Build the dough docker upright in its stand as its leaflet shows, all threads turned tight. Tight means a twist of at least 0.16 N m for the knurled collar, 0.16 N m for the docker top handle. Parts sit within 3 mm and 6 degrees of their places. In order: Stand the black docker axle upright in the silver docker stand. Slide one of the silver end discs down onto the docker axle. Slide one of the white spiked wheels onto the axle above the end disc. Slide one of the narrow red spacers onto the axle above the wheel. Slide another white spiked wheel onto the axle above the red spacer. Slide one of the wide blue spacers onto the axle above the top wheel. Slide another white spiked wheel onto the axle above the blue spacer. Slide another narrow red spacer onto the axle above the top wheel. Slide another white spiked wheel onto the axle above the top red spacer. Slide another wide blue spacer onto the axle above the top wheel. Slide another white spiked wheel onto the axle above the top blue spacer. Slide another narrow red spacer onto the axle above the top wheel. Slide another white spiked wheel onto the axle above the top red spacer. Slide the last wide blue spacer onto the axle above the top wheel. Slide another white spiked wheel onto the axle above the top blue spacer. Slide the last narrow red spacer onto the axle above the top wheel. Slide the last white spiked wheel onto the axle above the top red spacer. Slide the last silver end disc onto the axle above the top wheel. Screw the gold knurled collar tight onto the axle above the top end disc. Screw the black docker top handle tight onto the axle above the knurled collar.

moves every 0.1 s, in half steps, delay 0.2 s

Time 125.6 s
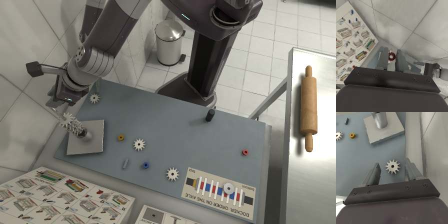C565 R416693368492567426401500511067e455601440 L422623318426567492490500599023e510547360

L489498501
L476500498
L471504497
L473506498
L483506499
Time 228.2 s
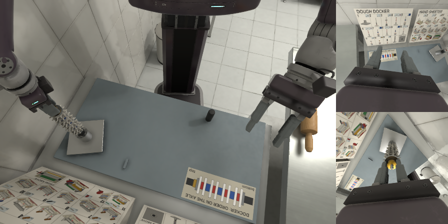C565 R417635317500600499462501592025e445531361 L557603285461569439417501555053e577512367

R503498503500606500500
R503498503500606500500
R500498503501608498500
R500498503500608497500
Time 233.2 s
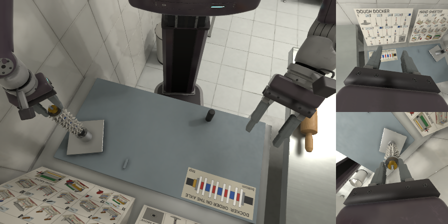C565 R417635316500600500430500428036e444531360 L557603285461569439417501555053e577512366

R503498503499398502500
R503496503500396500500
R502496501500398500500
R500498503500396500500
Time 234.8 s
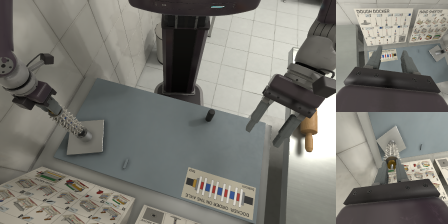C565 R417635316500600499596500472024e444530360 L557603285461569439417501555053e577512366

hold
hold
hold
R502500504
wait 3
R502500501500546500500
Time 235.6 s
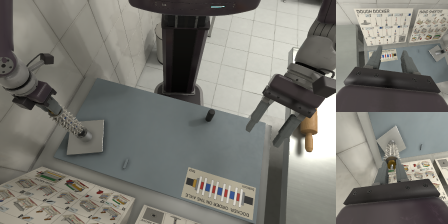C565 R417635317500600499596500472024e444530360 L557603285461569439417501555053e577512366

R502500501500592500500
R502500501500606500500
R503500503498608499500
R503500503498608499500
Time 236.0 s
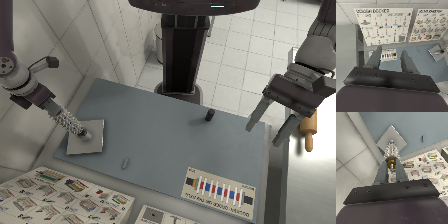C565 R417635316500600500575500434023e444530360 L557603285461569439417501555053e577512366

R502500501500602500500
R502500501500582500500
R503500503498558499500
R502500504498546499500
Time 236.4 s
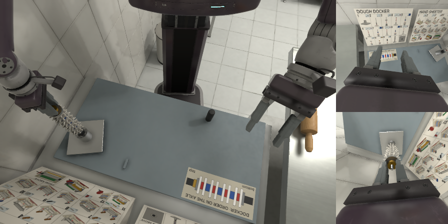C565 R417635316500600500499500400023e444530360 L557603285461569439417501555053e577512366

R500500503500544500500
R502500501501546498500
R503500503500546500500
R503500503500544500500
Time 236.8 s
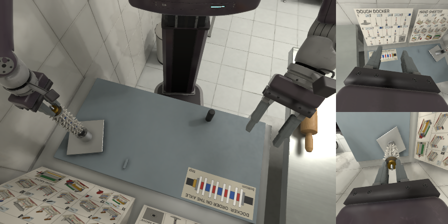C565 R417635316500600499469499405023e444530360 L557603285461569439417501555053e577512366

R503500503500542500500
R503500503500534500500
R502498501500492500500
R502498501500480500500
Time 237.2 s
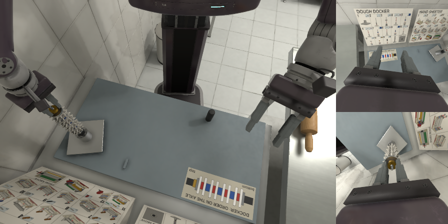C565 R417635316500600499440499420023e444530360 L557603285461569439417502555053e577512366

hold
hold
hold
R502498501500526500500
R502498501500550500524
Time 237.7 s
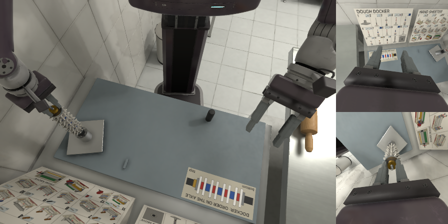C565 R417635316500600500445499416023e444530360 L557603285461569439417501555053e577512366

R503498503500536500500
hold
R502496501499502502500
R500492503
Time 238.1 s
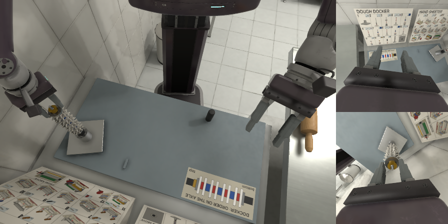C565 R417635316500600500427500432047e444530360 L557603285461569439417502555053e577512366

R500466503
R507442504500494500500
R533452507500464500500
R561482512500432500500
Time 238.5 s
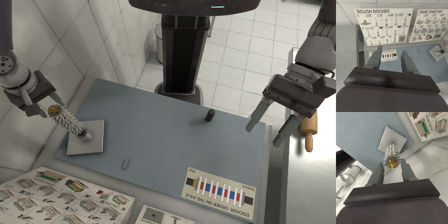C565 R417630316499600499427499431047e446525362 L557603285461569439417501555053e577512366

R576506515501412498500
R584524516501404498500
R584530516500402500500
R585530517500402500500
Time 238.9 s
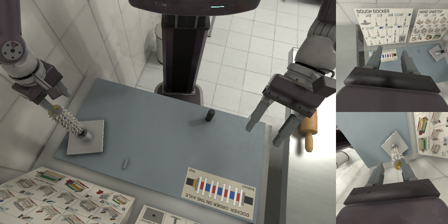C565 R430628319500600499472499404047e454521363 L557603285461569439417501555053e577512366

R584530519501404498500
R584530519501402498500
R584530516500402500500
R584530516500402500500
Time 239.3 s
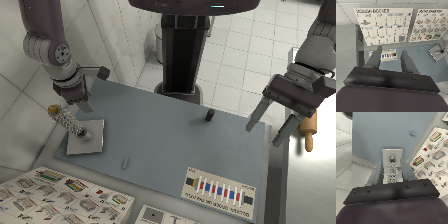C565 R449635322500600499546500411047e463521361 L557603285461569439417501555053e577512366

R582530517501404498500
R582530517501404498500
R582530517500404500500
R584530519500404500500
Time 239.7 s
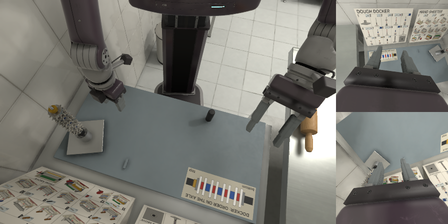C565 R469643326499600500597501475047e473524359 L558603285461569439417501555053e577512366

R585530517500402497500
R582530517500402497500
R581530516501404498500
R584530516501404498500
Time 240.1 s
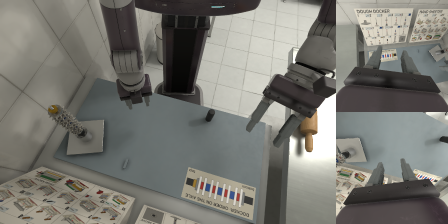C565 R486649329499600500592501540047e485528357 L558603285461569439417501555053e577512366

R584532516498402499500
R582530515498402499500
R584530516501402498500
R584530516501402498500
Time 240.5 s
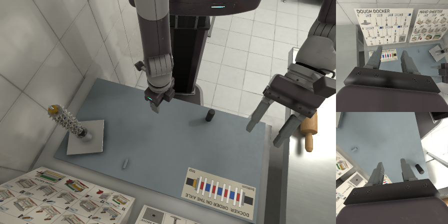C565 R504656332499600500540501592047e498534356 L558603285461569439417501555053e577512366

R582530517500404497500e554536514 Le501500498
R582530517500404497500
R581530516500404497500
R582530515500402497500
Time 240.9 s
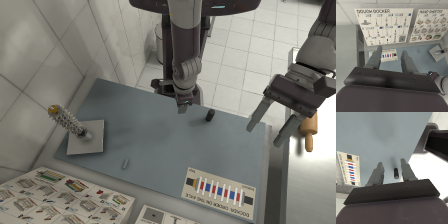C565 R524664336499600500458499591047e511542358 L558604285461569439417501555053e577512366

R582530517500402500500
R584532516498404499500
R579534515500408497500
R569538514501416498500
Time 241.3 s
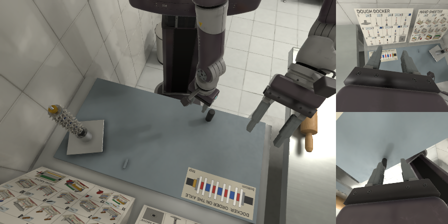C565 R541670339499600500411499546047e524551362 L558603285461569439417501555053e577512366

R543540511501446498500
R517536504500478497500
R506524502498492496500
R502512501
